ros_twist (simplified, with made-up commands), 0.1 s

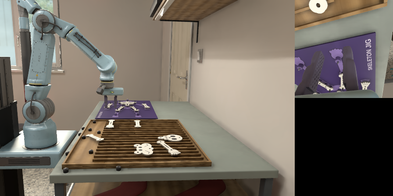R 385 0 939, 0 1 -100, -100 4 0, 33. Base. Camera 495 -1087 1173, 8 98 -18, 100 -7 2

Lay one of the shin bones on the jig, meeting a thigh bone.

twist: {linear: {x: 0.029, y: -0.255, z: 0.001}, angular: {x: 0.03, y: 0.01, z: 0.12}}
gripper: {position: 0.033}
cmd_vel: {linear: {x: 0.000, y: 0.000}, angular: {z: 0.00}}
